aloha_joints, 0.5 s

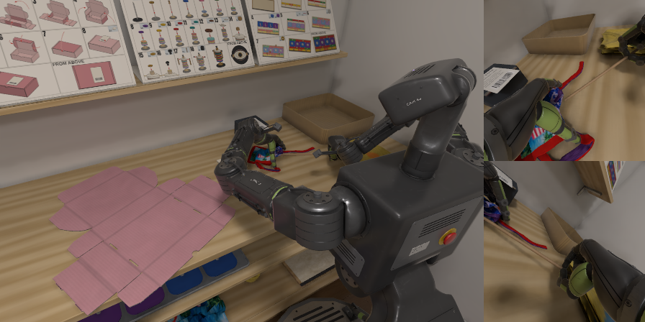R joints 103 35 -126 126 27 -100 124, 494 -210 800, 40 -28 -88, 81 -35 48, 0, tips 19 37 107, 19 52 108, 6 45 63, -10 43 56, -22 42 51. L joints 74 14 -73 54 100 -57 -10, 594 -28 769, -29 -31 -90, -69 72 -2, 96, tips 15 10 124, 22 -117 119, 4 -123 122, -16 -134 108, -36 -120 89. Torso joints 264. Base. Camera -291 546 1466, 75 -34 -57, -40 -91 2
[1.283, 0.251, -1.267, 0.947, 1.751, -0.990, -0.170, 1.00, 0.015, 0.010, 0.124, 0.022, -0.117, 0.119, 0.004, -0.123, 0.122, -0.016, -0.134, 0.108, -0.036, -0.120, 0.089, 1.793, 0.603, -2.203, 2.199, 0.470, -1.751, 2.163, 0.00, 0.019, 0.037, 0.107, 0.019, 0.052, 0.108, 0.006, 0.045, 0.063, -0.010, 0.043, 0.056, -0.022, 0.042, 0.051, 0.264, 0.000, 0.000, 0.000]

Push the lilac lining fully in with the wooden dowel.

[1.264, 0.254, -1.263, 0.949, 1.744, -0.970, -0.183, 1.00, 0.015, 0.009, 0.123, 0.023, -0.116, 0.119, 0.004, -0.123, 0.122, -0.015, -0.134, 0.108, -0.036, -0.120, 0.088, 1.792, 0.601, -2.201, 2.195, 0.474, -1.750, 2.162, 0.00, 0.020, 0.051, 0.099, 0.023, 0.038, 0.098, 0.006, 0.045, 0.063, -0.010, 0.043, 0.056, -0.022, 0.042, 0.051, 0.264, 0.000, 0.000, 0.000]
